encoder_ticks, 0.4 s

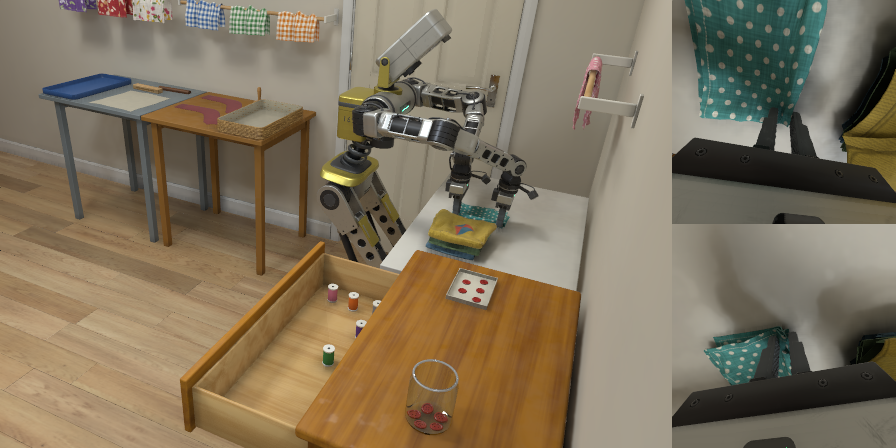R joints 98 19 -122 69 -70 67 42, 533 -132 780, -3 0 -100, 3 -100 0, 15. L joints 95 -15 -113 74 -79 68 -92, 381 -137 781, 3 0 -100, 3 -100 0, 18. Torso joints 321. Base. Camera 714 -1946 1644, -35 81 -46, 90 42 5
3158,2263,657,2833,1256,2808,2520,15,3131,1878,759,2886,1144,2824,997,18,321,0,0,2048

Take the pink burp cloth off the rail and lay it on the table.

3190,2305,660,2863,1259,2830,2507,30,3142,1839,786,2831,1164,2857,981,30,322,0,0,2048
